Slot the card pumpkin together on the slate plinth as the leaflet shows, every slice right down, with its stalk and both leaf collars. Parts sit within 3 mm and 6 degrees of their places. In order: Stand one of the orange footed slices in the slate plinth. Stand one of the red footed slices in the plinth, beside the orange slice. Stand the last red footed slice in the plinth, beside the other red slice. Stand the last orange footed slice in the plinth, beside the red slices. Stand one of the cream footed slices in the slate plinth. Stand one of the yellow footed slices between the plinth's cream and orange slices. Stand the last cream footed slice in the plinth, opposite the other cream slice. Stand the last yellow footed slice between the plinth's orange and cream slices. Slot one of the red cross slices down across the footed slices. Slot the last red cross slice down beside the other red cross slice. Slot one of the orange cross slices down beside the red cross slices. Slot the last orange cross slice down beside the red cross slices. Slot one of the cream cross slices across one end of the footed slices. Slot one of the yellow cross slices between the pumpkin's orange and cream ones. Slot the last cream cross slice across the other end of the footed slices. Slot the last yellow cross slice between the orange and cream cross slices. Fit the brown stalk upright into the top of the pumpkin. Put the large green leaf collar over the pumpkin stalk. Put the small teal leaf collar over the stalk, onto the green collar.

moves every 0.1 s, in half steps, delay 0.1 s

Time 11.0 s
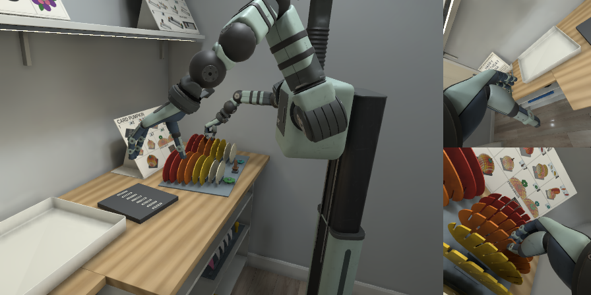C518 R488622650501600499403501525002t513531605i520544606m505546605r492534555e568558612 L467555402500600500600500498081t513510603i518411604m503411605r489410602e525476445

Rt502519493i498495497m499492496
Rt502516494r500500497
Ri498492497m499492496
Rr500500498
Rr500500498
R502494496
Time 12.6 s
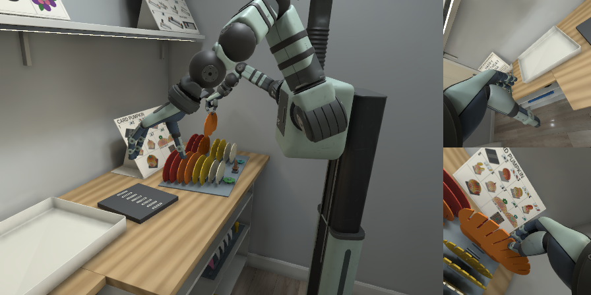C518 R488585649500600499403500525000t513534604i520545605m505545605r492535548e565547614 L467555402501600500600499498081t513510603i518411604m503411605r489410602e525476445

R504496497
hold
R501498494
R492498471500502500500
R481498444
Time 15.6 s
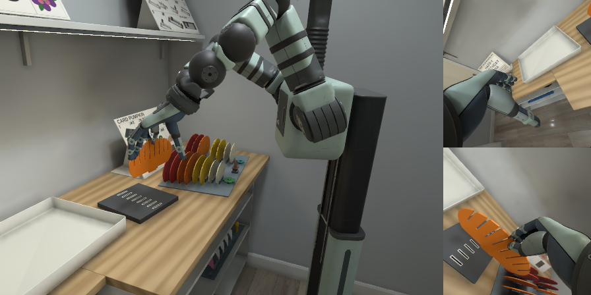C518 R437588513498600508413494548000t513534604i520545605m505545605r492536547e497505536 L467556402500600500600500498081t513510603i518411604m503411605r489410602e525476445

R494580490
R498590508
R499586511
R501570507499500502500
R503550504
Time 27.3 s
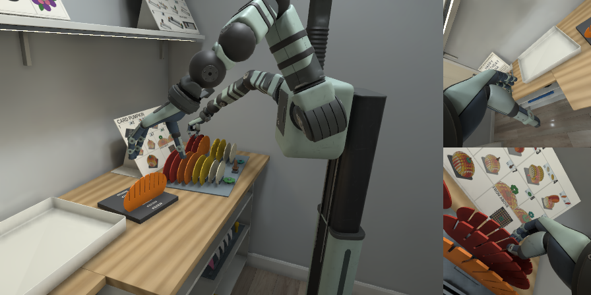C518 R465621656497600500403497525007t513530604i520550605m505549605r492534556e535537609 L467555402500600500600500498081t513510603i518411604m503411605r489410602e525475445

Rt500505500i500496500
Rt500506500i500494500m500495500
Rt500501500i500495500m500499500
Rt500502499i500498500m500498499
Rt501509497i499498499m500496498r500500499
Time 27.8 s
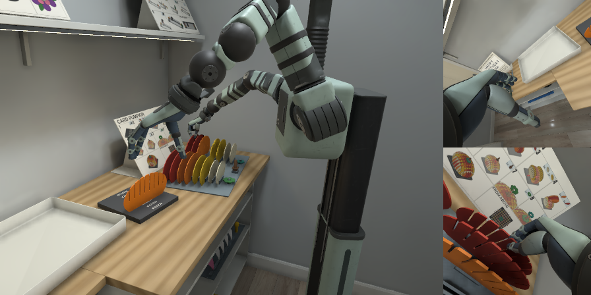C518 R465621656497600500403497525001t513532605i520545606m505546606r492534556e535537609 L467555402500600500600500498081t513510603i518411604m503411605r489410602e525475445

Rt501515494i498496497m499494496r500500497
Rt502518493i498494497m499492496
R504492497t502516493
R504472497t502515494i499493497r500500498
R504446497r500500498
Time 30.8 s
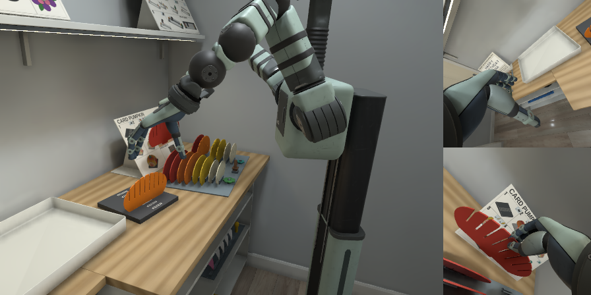C518 R436584594495600507409492541000t513535604i521545605m505545605r492536547e523502590 L467556402501600500600499498081t513510603i518411604m503411605r489410602e525476445

R478498386502504501500e443492434
R481498386502504501500e446496429
R485498386502504501500e450496421
R487498386502504501500e454498417
R492498386500504500500e458502414
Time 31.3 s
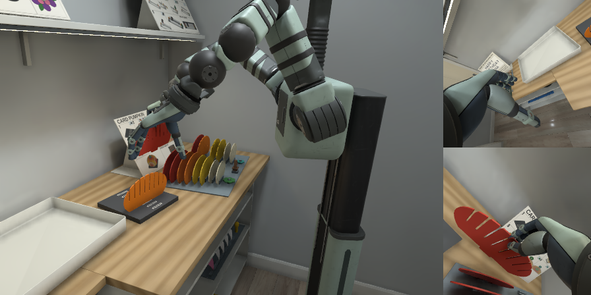C518 R430584561494599509411491545000t513535604i521545605m505545605r492536547e507498567 L467556402501600500600499498081t513510603i518411604m503411605r489410602e525476445

R494498386500504500500e463506412
R497498385e468508411
R499498386502502501500e472512408
R501498386502504501500e477516406
R502502392e481522408
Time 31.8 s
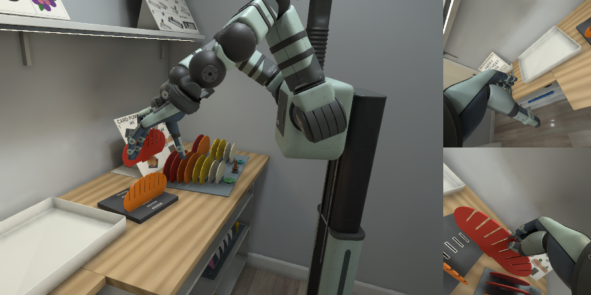C518 R428584534494599510412490547000t513535604i521545605m505545605r492536547e501499549 L467556402500600500600500498081t513510603i518411604m503411605r489410602e525476445

R502526411500502500500e481534421
R502554438e477548439
R501576471e473558464
R499586497500500500500e473562482
R499590511e476562490
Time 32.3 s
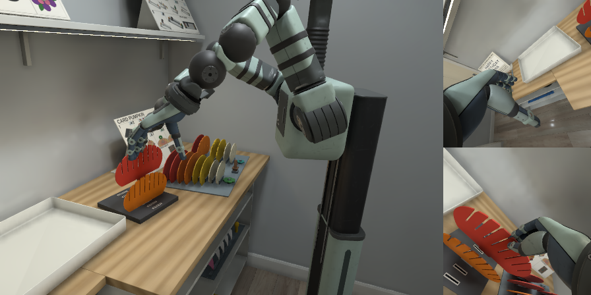C518 R428596516494599511413490549000t513535604i521545605m505545605r492536547e496508531 L467556402500600500600500498081t513510603i518411604m503411605r489410602e525476445

R502586510e478564491
R502572505
R503554504
R503528504i497492496r500501500
hold
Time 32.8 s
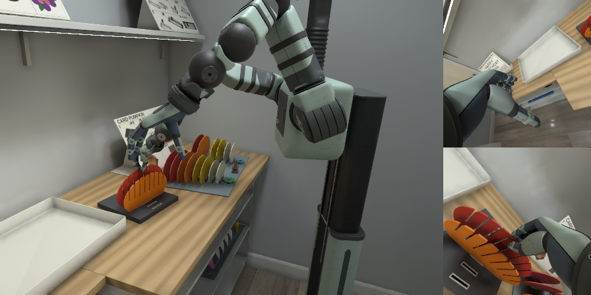C518 R428616518495599511413490549000t513535604i520545605m505545605r492536547e491523529 L467556402500600500600499498081t513510603i518411604m503411605r489410602e525476445

hold
hold
hold
hold
R502500505
hold
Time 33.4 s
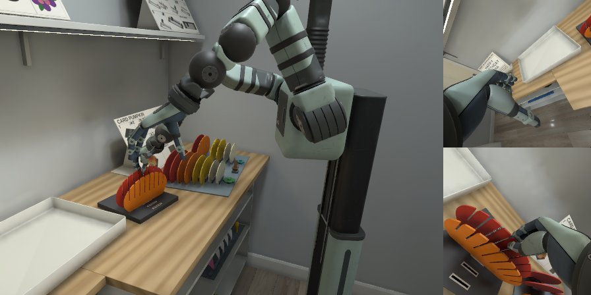C518 R428616518494599511413490548000t513535604i519545605m505545605r492537547e491523529 L467556402500600500600500498081t513510603i518411604m503411605r489410602e525476445

hold
R504498502
hold
hold
R501502503
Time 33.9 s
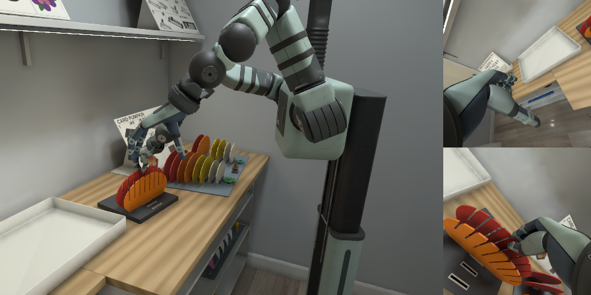C518 R428616518494599511413490548000t513535604i519545605m505545605r492537547e491523529 L467556402500600500600499498081t513510603i518411604m503411605r489410602e525476445

R500506504t501514494i499492497
hold
R503500504
R504500502
hold
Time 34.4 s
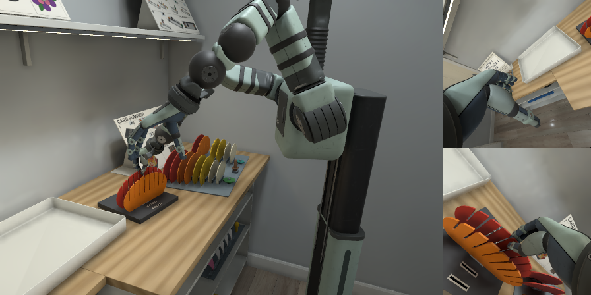C518 R427617519494599511413490548000t512534604i519545605m505545605r492537547e491524529 L467556402501600500600499498081t513510603i518411604m503411605r489410602e525476445

R502502501
R501504503
hold
R504502502
hold
hold
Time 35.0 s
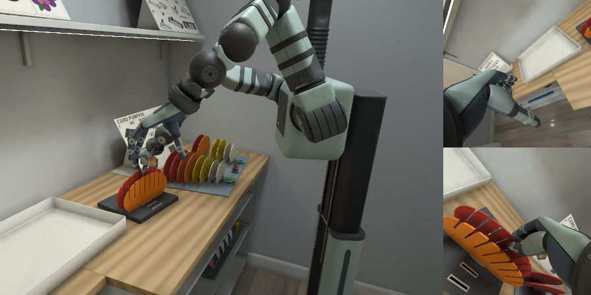C518 R427618519494599511413490548000t512534604i519545605m505545605r492537547e491525529 L467556402500600500600500498081t513510603i518411604m503411605r489410602e525476445

R502498501
R502494501
hold
R501496503
hold
R502500501
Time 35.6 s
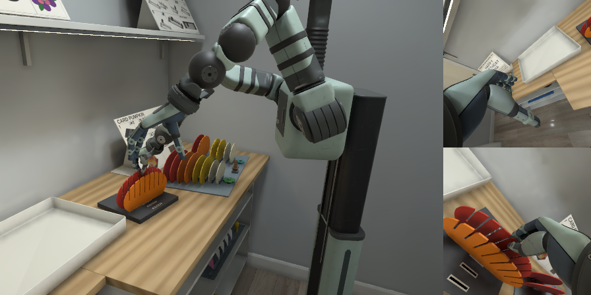C518 R427617519494599511413490548000t512534604i519545605m505545605r492537547e491524529 L467556402501600500600499498081t513510603i518411604m503411605r489410602e525476445

R502502501
R504504502
hold
R504502502
hold
hold
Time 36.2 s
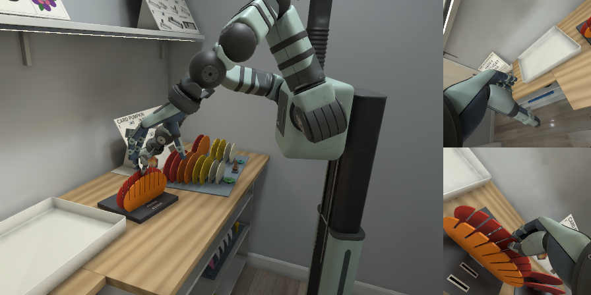C518 R427618519494599511413490548000t512534604i519545605m505545605r492537547e491525529 L467556402500600500600500498081t513510603i518411604m503411605r489410602e525476445

R501498503
R501496503
Rt501514495m500491495
hold
hold
R502498501
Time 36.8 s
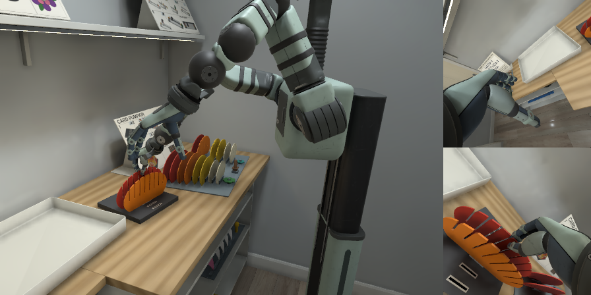C518 R427617519495599511413490548000t512534604i519545605m507544605r492537547e491525529 L467556402501600500600499498081t513510603i518411604m503411605r489410602e525476445

R502502501
R502504501
hold
hold
R504500500
R507498499
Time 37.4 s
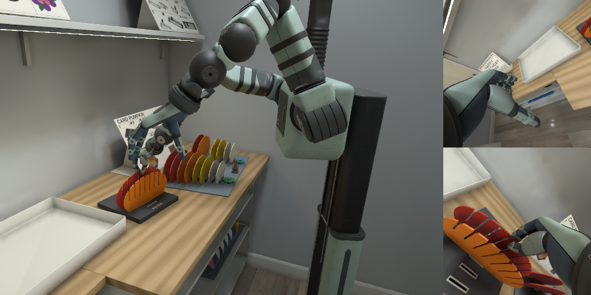C518 R427618519494599511413490548000t513534604i519545605m507544605r492537547e491525529 L467556402500600500600500498081t513510603i518411604m503411605r489410602e525476445

hold
Rt501515494i499494498
hold
hold
R504502502
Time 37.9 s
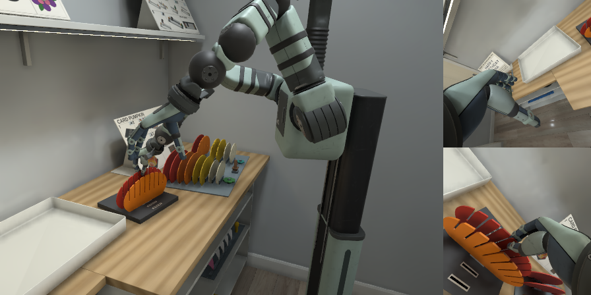C518 R427618519494599511413490548000t513534604i520545605m507544605r492537547e491525529 L467556402500600500600500498081t513510603i518411604m503411605r489410602e525476445

R502504501
R502504501
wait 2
R504500500
R507496499
hold
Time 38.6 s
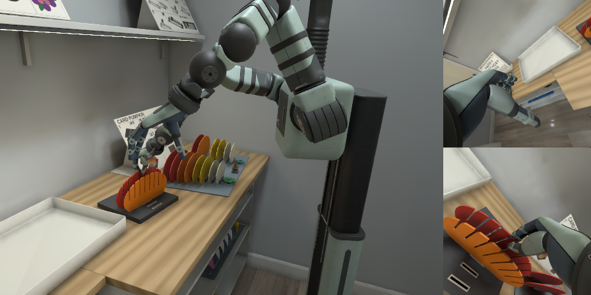C518 R428618519494599511413490548000t513534604i520545605m507544605r492537547e491525529 L467556402500600500600500498081t513510603i518411604m503411605r489410602e525476445

hold
hold
R504498502t502515494
R504502502
R501504503
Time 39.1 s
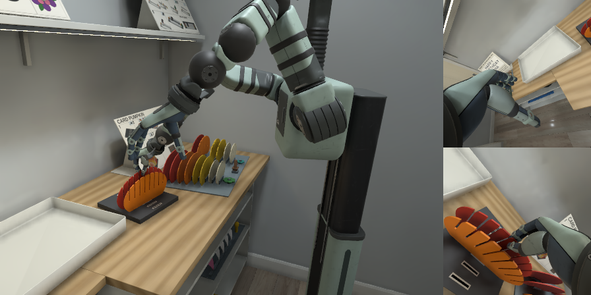C518 R428617519494599511413490548000t513534604i520545605m507544605r492537547e491524529 L467556402500600500600500498081t513510603i518411604m503411605r489410602e525476445

hold
R502500501
hold
hold
R506504505496500503500
R506508510490500506500
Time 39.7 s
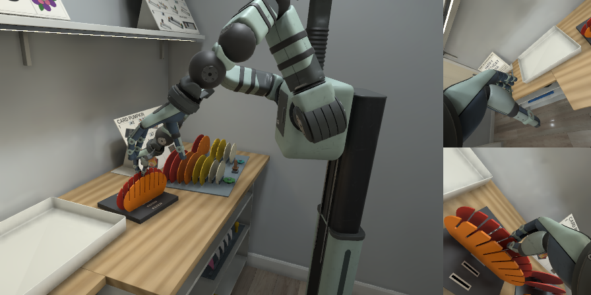C518 R428618519494599511413490548000t513534604i520545605m507544605r492537547e491525529 L467556402500600500600500498081t513510603i518411604m503411605r489410602e525476445

R506508510490500506500
R505504507494500504500
hold
hold
hold
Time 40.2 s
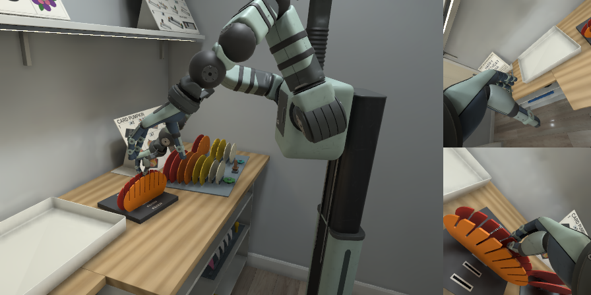C518 R429620520491599505413490549000t513534604i520545605m507544605r492537547e490525533 L467556402500600500600500498081t513510603i518411604m503411605r489410602e525476445

hold
Rt501512496i499496498m498493496
Rt500504499i500498500m499498499
Rt500499500i500501500m500501500
hold
R502498501t500499500i500501500m500501500
Ri500501500
Rt500497500i500503500m501503500
Rt500494500i500505500m500506500r500499502
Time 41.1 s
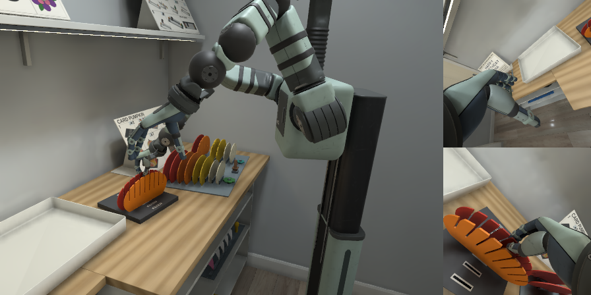C518 R429620520491599505413490549003t513531605i520547605m507547605r492537547e490525533 L467556402501600500600499498081t513510603i518411604m503411605r489410602e525476445

Rt500495500m499505500r500498505
Rr500498505
Rt499499500m498501500r500498505
R504498502r500499504
R504482502
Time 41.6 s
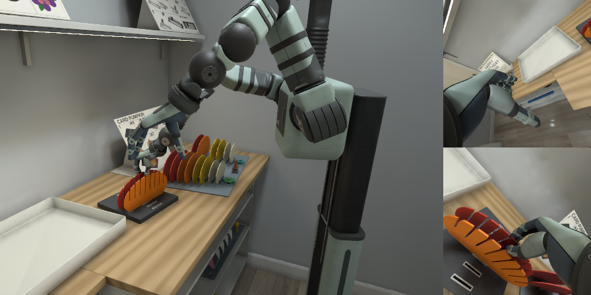C518 R429620520491599505413490549012t513527605i520552606m506552605r492534553e490524533 L467556402500600500600500498081t513510603i518411604m503411605r489410602e525476445

R503460504
R505442512r500500501
R511438523500498500500
R520456555498496499500
R531480587498496499500
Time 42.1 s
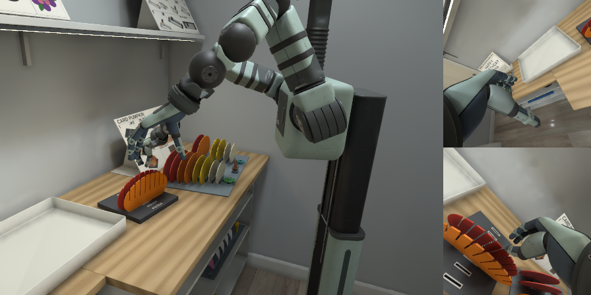C518 R430608525491599505413490548013t512526605i520552606m505552605r492533555e493513540 L467556402500600500600500498081t513510603i518411604m503411605r489410602e525476445

R537496605498496499500
R536498607498494499500
R536498607498494499500e532482598
R537498605499494497500e536490598
R537498605501494498500
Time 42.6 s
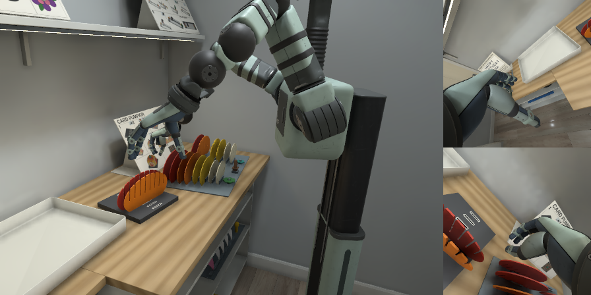C518 R439607553492600503410492544013t512526605i520552606m505552605r492534555e501507565 L467555402501600500600499498081t513510603i518411604m503411605r489410602e525476445

R537498605500494500500
R538498604498494499500
R538498604499494497500
R537498605
R537498605500494500500
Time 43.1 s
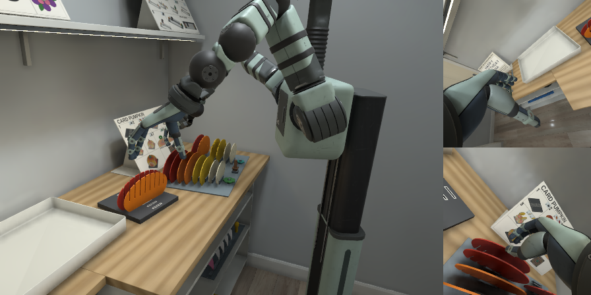C518 R449607581493600502408493539013t512526605i520552606m505552605r492534555e516506588 L467555402500600500600500498081t513510603i518411604m503411605r489410602e525476445

R537498605500494500500e572516567
R537498605501494498500e571520560
R538498604499494497500
R536498603499494497500
R536498603501494498500
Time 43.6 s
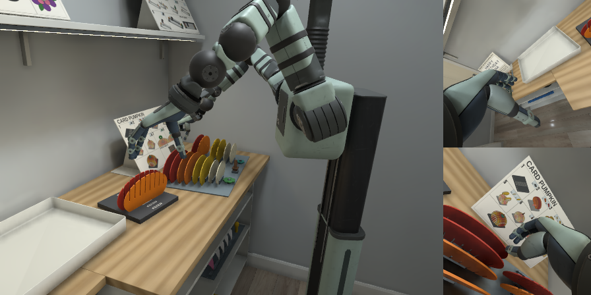C518 R458607609495600500406495534013t512526605i520552606m505552605r492533555e535510603 L467555402500600500600500498081t513510603i518411604m503411605r489410602e525476445

R536498603501494498500
R538498604500494500500
R538496604500494500500
R538496604501496498500
R536498603501496498500
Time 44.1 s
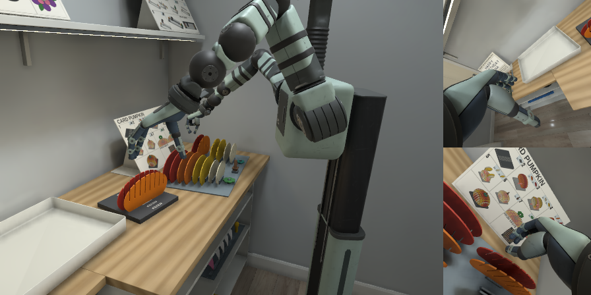C518 R467607637496600500404496529013t512526605i520552606m505552605r492533555e544515608 L467555402500600500600500498081t513510603i518411604m503411605r489410602e525476445

R534510593501496498500
R530524580500496500500
R521534553500496500500
R513538524
R504526504
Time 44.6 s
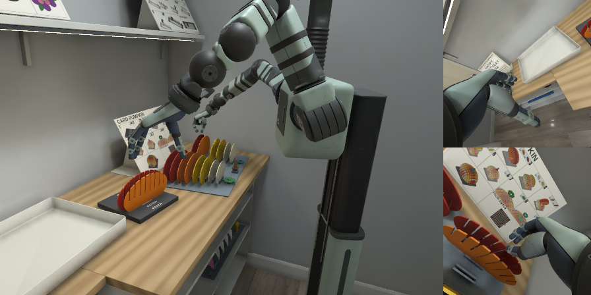C518 R473614655497600499403497525013t512526605i520552606m505552605r492534555e543527611 L467555403500600500600500498081t513510603i518411604m503411605r489410602e525476445

hold
hold
hold
hold
hold
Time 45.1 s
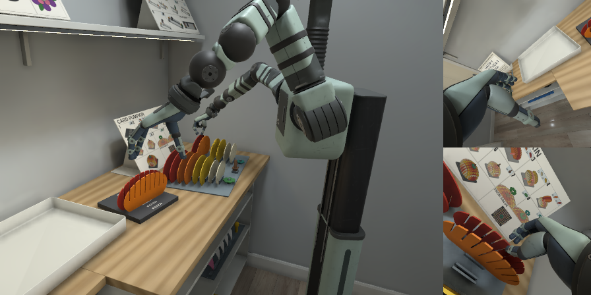C518 R473616655497600500403497525013t512526605i520552606m505552605r492534555e543528611 L467556402500600500600500498081t513510603i518411604m503411605r489410602e525476444

hold
R504496493
hold
hold
hold
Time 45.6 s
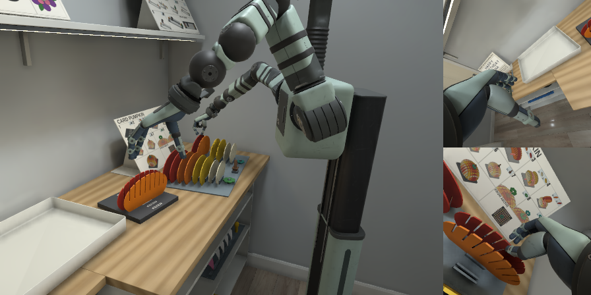C518 R473616654497600500403497525013t512526605i520552606m505552605r492534555e543528611 L467555402500600500600500498081t513510603i518411604m503411605r489410602e525476445

hold
R502510496
R502522496t500503500i500498500m500498500
R502526496t500505499i499497499m500498499
R499522497t501509498i499495499m500496499r500501498
R502512496t500501500i500499500m500499500r500501500
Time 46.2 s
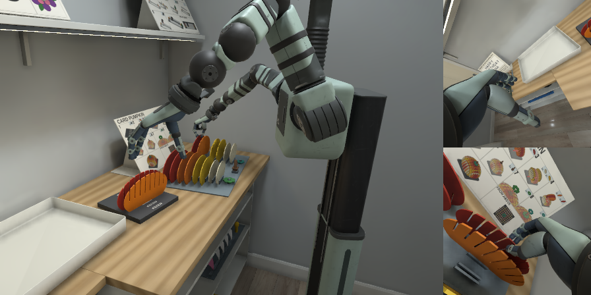C518 R473620654497600500403497525009t512529605i520550605m505551605r492534555e542531611 L467555402500600500600500498081t513510603i518411604m503411605r489410602e525476445

R504502497t500498500r500500501
hold
Rt500501500i500499500m500499500
Rt500504500i500495500m500495500
hold
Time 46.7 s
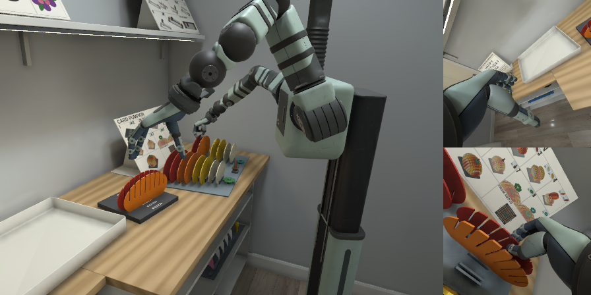C518 R473622654497600500403497525007t513530604i520549605m505549605r492534556e541532611 L467555402500600500600500498081t513510603i518411604m503411605r489410602e525476445

Rt500504500i500494500m500495500
Rt500501500i500499500m500499500
Rt501507497i499497498m500498498r500500499
Rt501513495i498494497m499496497r500500497
Rt502517493i498494496m499494496
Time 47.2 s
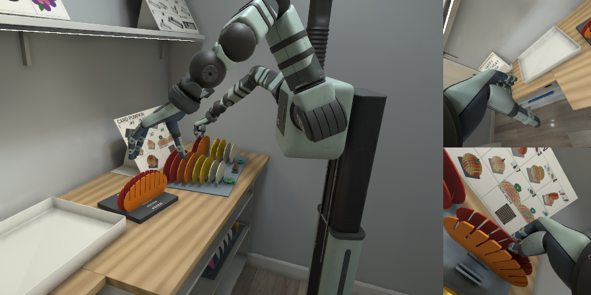C518 R473621654497600500403497525000t513532604i520544606m505545605r492534555e541532611 L467555402500600500600500498081t513510603i518411604m503411605r489410602e525476445

Rt502516494m499495498
R504494497t502517494i498492496m500494498r500500498
R504478497t502516494r500500498
R504458497t502515494m500493497r500500498e515478501
R502436496e519462498
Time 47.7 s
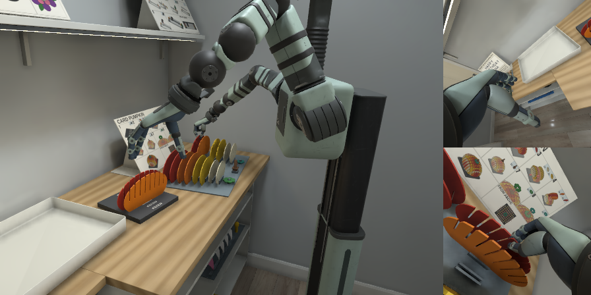C518 R473619654497600500403497525000t513534604i520545606m505545605r492534552e543530611 L467555402501600500600499498081t513510603i518411604m503411605r489410602e525476445

R504422496r500500498e516450495
R504408497e512442490
R504406497e513442487
R502406496r500501498e503440481
R504410497e495440475
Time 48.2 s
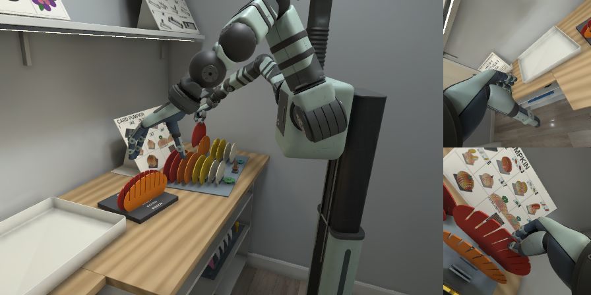C518 R473598654497600500403497525000t513534604i520545606m505545605r492534549e547514608 L467555402500600500600500498081t513510603i518411604m503411605r489410602e525476445

R504426497e487450476
R502444496e487464480
R501468498m499492496r500501499e492482489
Re496498498
hold
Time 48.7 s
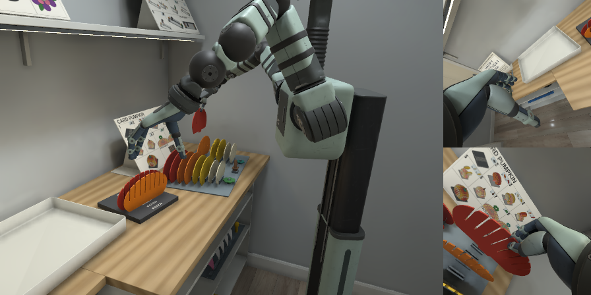C518 R473583654497600500403497525000t513534604i520545606m505545605r492535547e546506604 L467555402500600500600500498081t513510603i518411604m503411605r489410602e525476445

hold
R487498473502504501500
R467496446504506500500
R450496421504508500500
R442496411504510502500
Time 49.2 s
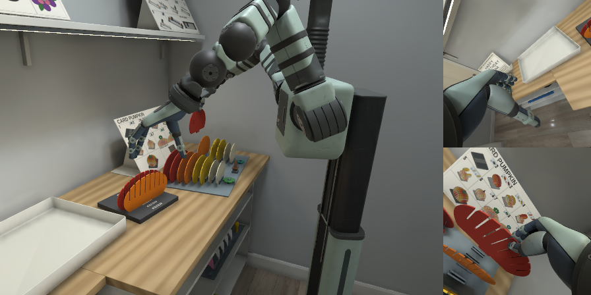C518 R468583647497600502404496528000t513534604i520545606m505545605r492536547e542502600 L467555403500600499600500498081t513510603i518411604m503411605r489410602e525476445

R440498405505510503500
R441498404505508503500
R442498402504508502500
R442498400504508502500
R444498396504508502500
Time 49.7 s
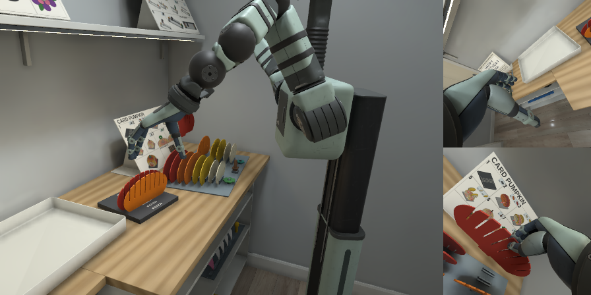C518 R452583623495600506407494536000t513534604i520545606m505545605r492536547e530495590 L467555402500600500600500498081t513510603i518411604m503411605r489410602e525476445

R447496395504506502500e447490449
R451496395502506501500
R456498395502506501500
R459498393502506501500
R463498390504504502500
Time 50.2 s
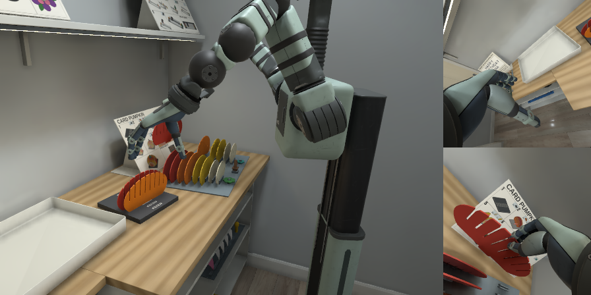C518 R438583596495599509409492542000t513534604i520545606m505545605r492536547e517492574 L467555402500600500600500498081t513510603i518411604m503411605r489410602e525476445

R466498389504504500500
R470498389503504499500
R473498388502504501500
R478498386502504501500
R480498387502504501500
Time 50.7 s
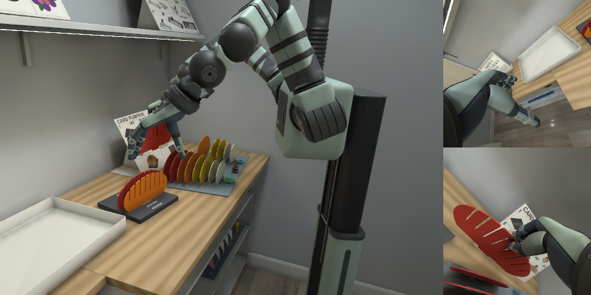C518 R430583569495599511411490544000t513534604i520545606m505545605r492536547e508492557 L467556402501600500600499498081t513510603i518411604m503411605r489410602e525476445

R484498387502504501500
R486498388
R487498386502502501500t501514494
R489498387502504501500
R492504391
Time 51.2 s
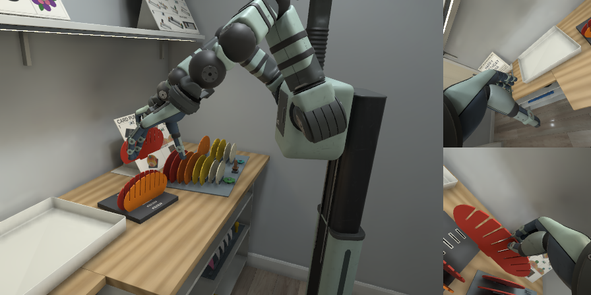C518 R425583539494599513412489547000t513534604i520545606m505545605r492536547e503496536 L467556402500600500600500498081t513510603i518411604m503411605r489410602e525476445

R493530416
R495558446
R497580479500502500500
R500588500
R500590509500500500500
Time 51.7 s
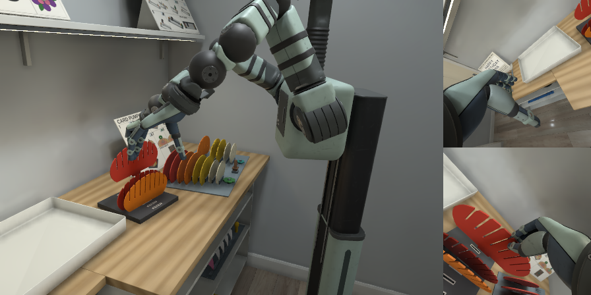C518 R423597520495599514414489549000t512534604i520544606m505545605r492536547e497511521 L467556402500600500600500498081t513510603i518411604m503411605r489410602e525476445

R500586509
R502572505
R502554505
R503528504
hold
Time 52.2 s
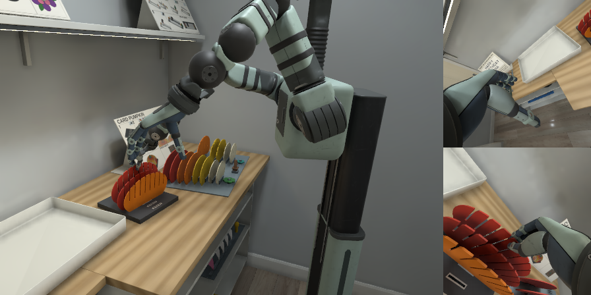C518 R422616521495599514413489549000t512534604i520544606m505545605r492536547e493523520 L467556402500600500600500498081t513510603i518411604m503411605r489410602e525476445

hold
hold
hold
R501498503
R501498507
